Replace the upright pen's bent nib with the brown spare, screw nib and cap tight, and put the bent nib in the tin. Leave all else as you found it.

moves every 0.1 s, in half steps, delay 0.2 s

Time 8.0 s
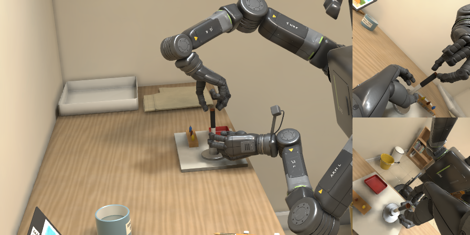C519 R517640669500600500596500527026t515526624i523567625m506567625r490540566l478539559e551578707 L520662665444509583583500556028t515475624i524431626m506432625r490460566l479461559e572682566

R503516500 L494498511t500495500i500506500m500505500e513514516
R501510498 L498500506t500495500i500506500m500505500e513514513
Lt500495500i500506500m500505500e509508508
Lt500496500i500506500m500505500
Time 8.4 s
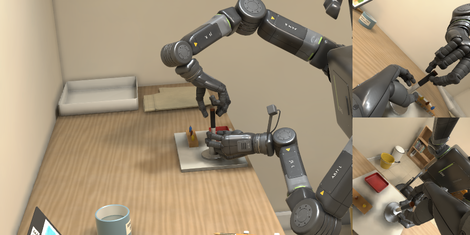C519 R517645669500600500596500526026t515526624i523567625m506567625r490540566l478539559e550580707 L519662668444509583583500556021t515471624i524436626m506435625r490460566l479461559e574685570

Lt500496500i500506500m500505500
R503498500 Lt500496500i500507500m500505500
Lt500496500i500502499m500505500
R504498501500502500500t500506500i500495500m500495500 Lt500499500i499503499m500501500
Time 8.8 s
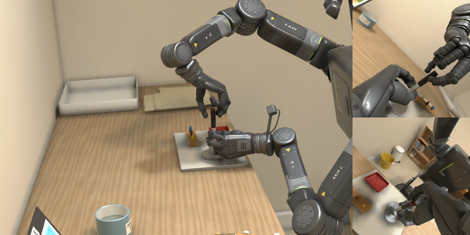C519 R517645669500600500596500526026t515526624i523567625m506567625r490540566l478539559e550580707 L518662668444509583583500556010t515467625i524442626m506441626r490460566l479461559e575686570

R504498501500504500500 L502498501t500491497i498506498m500503498r500500499l500500499
R504498501500508500500i500495500e499510514 Lt501483494i498510497m500507496r500500497l500500497
R503498503500508500500t500505500i500495500m500495500e495516516 Lt502478491i498513495m500510494
R503498503500510500500t500504500i500495500m500495500e493516515 Lr500500497
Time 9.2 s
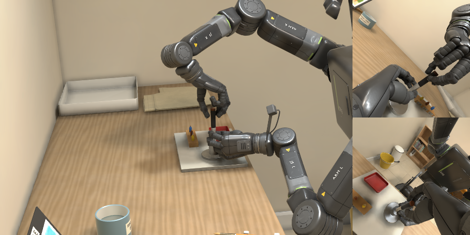C519 R517645669500600500597500525017t515531624i523563625m506563625r490540566l478539559e550580707 L518662668444509583583500556008t515466625i524443626m506442626r490460566l479461559e575686570

R502498501500510500500t500504500i500495500m500495500 Lt502479492i497514495m499510495r500500497l501499498
R501496498500510500500t500500499i500495500m500495500 Li497513495l501499498
R501498498500508500500i500500499m500495500 Lm499509496r500500497l501499498
R503498500500484500500t500503499i500498499m500500499 Lr500499497l500500498
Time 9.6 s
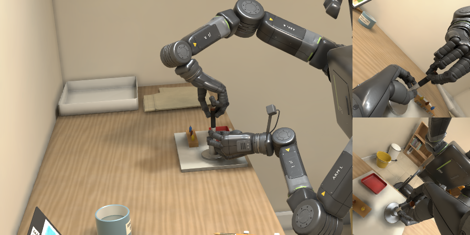C519 R517645669500600500598500519009t515534625i524559626m506558625r490540566l478539559e549582710 L518662668444509583583500556006t516465624i525444626m507443625r490460562l479460556e575686570

R503498500500442500500t501508499i499496499m500499499r500500499l500500499
R503498497500404500500t501512497i499494498m500498498r500500497l501500497e501490467 Li496513495r500499497l500500498
R504498495500386500500t501509498e508476465
R504496498500384500500t499508498r500500497
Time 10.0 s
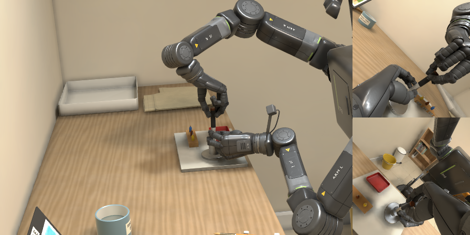C519 R518645669500600500592500538007t515535624i524559626m506557625r490540566l478539559e549582709 L518663668444509583583500556006t516465624i525444626m507443625r490460559l479460553e575686570

R504496498502384501500i499493498r500500497l501501498 Lr500499499l500499499
R503496500502386501500l501501498e518474512
R503498500500384500500r500500497l500500498
R503496500500384500500r500500497l500500498 Lr499499499l500499499
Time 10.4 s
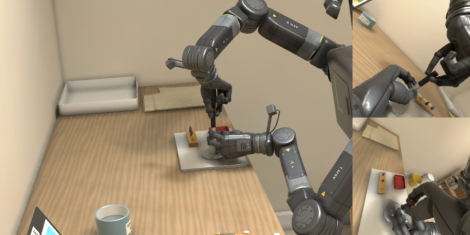C519 R518645669500600500541500591006t517536624i524559626m506555624r490540562l479540556e551578705 L518662668444509583583500556006t516465624i525444626m507443625r490459557l478459552e575686571

R503498500500384500500t499509497i498493498m500497499l500500498e524482553
R503498500500386500500t500510497i498492498r500501497l500501498
R503498500500384500500t500511496i498492497
R503498500500384500500m500496498l500501499
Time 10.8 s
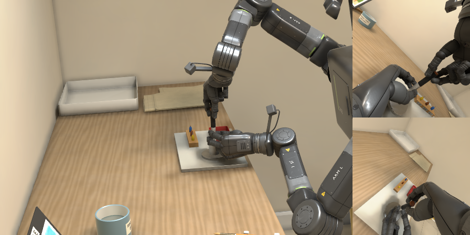C519 R518645669500600500467500594006t515536624i524558626m506556625r490540559l479540553e555574712 L518662668444509583583500556006t516465624i525444626m507443625r490458556l478458551e575686570

R502498501500384500500r499501499l500501499
R503498503500386500500
R504498501500384500500
R503496500499384502500t501511497r500502499
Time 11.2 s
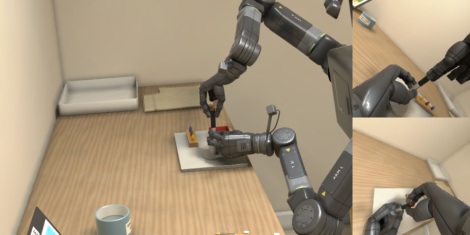C519 R518645669501600500411501546005t514536624i524558626m506556625r490541557l478541552e560575729 L518662668444509583583500556006t516465624i525444626m507443625r490458556l478458551e575686570

R503496500499386502500t501509497i499494498m500497499
R502498501499390502500t501511497i498493498e542556575
R503498500500396500500
R501498498500406500500t501508497i499494498
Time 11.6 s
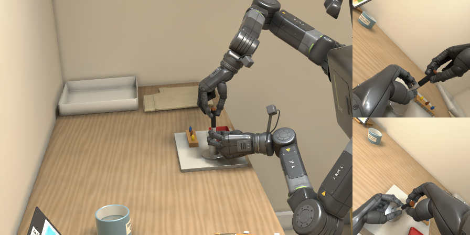C519 R518645670500600500403500474006t514536624i524558626m506556625r490543556l478541551e568585748 L518662668444509583583500556006t516465624i525444626m507443625r490458556l478458551e575686570

R500496497499440502500t500503499i500498499m500499499
R500498497499476502500t500499500i501500500m500501500
R503498497502502501500t500499500i500502500m500502500
R504498498502514501500t500498500i500502500m500503500 Lt503478492r500499500
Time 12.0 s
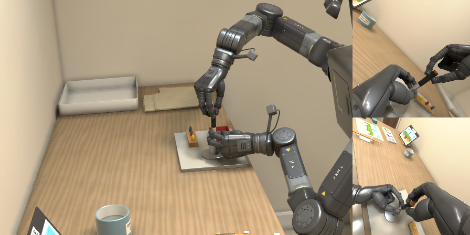C519 R518645670500600500428500430007t514535624i524558626m506556625r490543556l478541551e572593756 L518663668444509583583500556006t516465624i525444626m507443625r490458556l478458551e575686570

R504498498500540500500t500498500i500503500m500503500
R503498497500570500500t500495500i500505500m500506500r500499501l500499501
R503498497500596500500r500500503l500499504
R501496496502610501500t501497500i499503500r500499504l500499503
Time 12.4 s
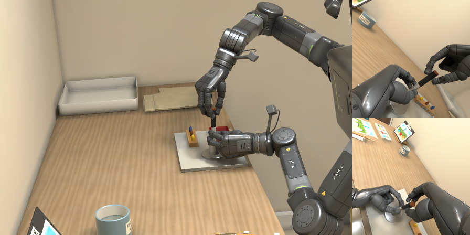C519 R518645670500600500418500443012t514533625i525561626m506560625r490543556l478541551e572592756 L518663668444509583583500556006t516465624i525444626m507443625r490457556l478458551e575686570

R501496496500618500500i499501500r500498507l501499506
R501498496500620500500r500499504e448446396
R500498497502620501500r500501503l501499504
R501498498503622500500r500500502l500500502e454460385
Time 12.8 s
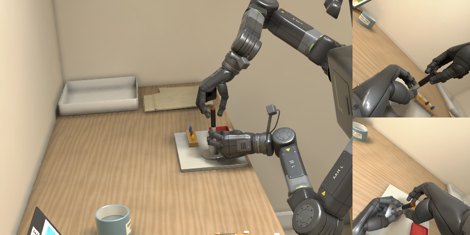C519 R518645669500600499400500509020t515529624i524565626m506564625r490541562l478540556e566583745 L518662668444509583583500556006t516465624i525444626m507443625r490457556l478458551e575686570

R503496497501622498500r500499503
R503498497501622498500l500500501e467480395
R503498497501620498500e482472395
R500498497501620498500e489476406
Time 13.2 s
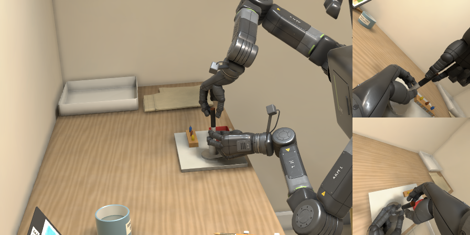C519 R518645669500600499436501577020t515529625i524565626m506564625r490541565l478539559e557576725 L518662668444509583583500556006t516465624i525444626m507443625r490457556l478458551e575686571

R501496498500620500500
R500498500500620500500
R499500502500618500500
R499498502500620500500
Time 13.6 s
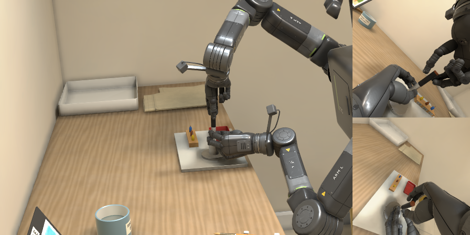C519 R518645669500600499509501600020t515529625i524565626m506564625r490540566l479539560e554573708 L518662668444509583583500556006t516465624i525444626m507443625r490457556l478458551e575686571

R502498501500620500500
R502498501500618500500
R502498501500598500500t500505500i500494500m500496501
R502496501500560500500
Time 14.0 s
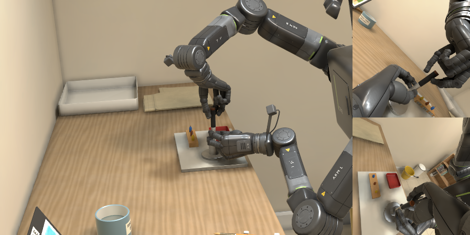C519 R518645669500600500577500564020t515529625i524565626m506564625r490540566l479539560e550578705 L518662668444509583583500556006t516465624i525444626m507443625r490457556l478458551e575686570

R503498500500526500500t500505500i500494500m500495500
R503498500500510500500t500505500i500493500m500494500
R503498500500508500500t500505500i500498500m500494500
R503498500500508500500t500500499i500499499m500495500
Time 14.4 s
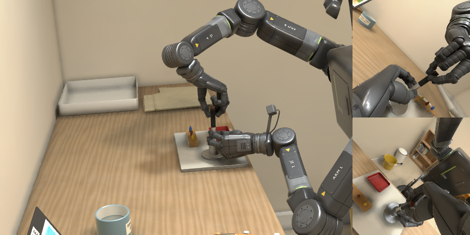C519 R518645669500600500595500532011t515534625i524559626m506560626r490540566l479539560e549581708 L518662668444509583583500556006t516465624i525444626m507443625r490457556l478458551e575686570

R503498500500484500500t500502499i499498498m500499499
R501498498500436500500t501507498i499492498m500498498r500500499l500500499e502492478
R503498497500396500500t501512497i499491498m500497498r500500497l501500497
R503498497500378500500t501511497
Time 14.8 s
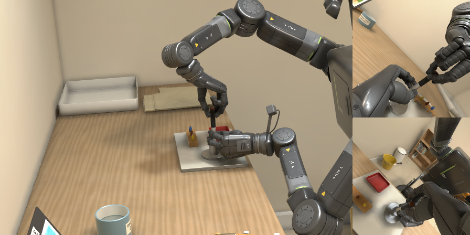C519 R518645669500600500594500535008t515534625i524558626m506556626r490540566l479539560e549581708 L518663668444509583583500556006t516465624i525444626m507443625r490457556l478458551e575686570

R504498498500376500500t501511497m500496499r500500497e515474497
R503498500502374501500t502512496i498492497m500495498r500500497l501500497
R503496500502374501500t502513496i497491497
R504496498500376500500r500500497
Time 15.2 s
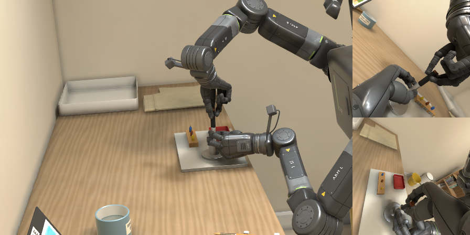C519 R518645669500600500542500591005t515536624i525557626m506556625r490540563l479539557e550578705 L518663668444509583583500556006t516465624i525444626m507443625r490457556l478458551e575686570

R503498500500376500500r500500497l500500498e527480561
R504498501500376500500l500500498
R504498501500376500500 Lm499508497
R504498501500376500500r500501498l500501498
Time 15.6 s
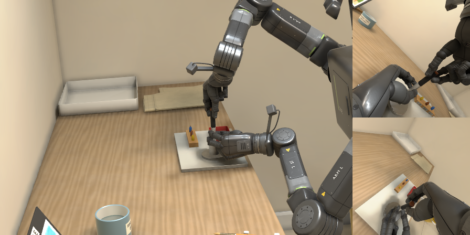C519 R518645669500600500463500593005t515536624i524557626m507555625r490540559l479539554e555573713 L518662668444509583583500556006t516465624i525444626m507443625r490457556l478458551e575686570

R502498501500374500500e543526612
R502498501500374500500
R503498500500378500500r499501499l500501499
R503498500500382500500e545558599
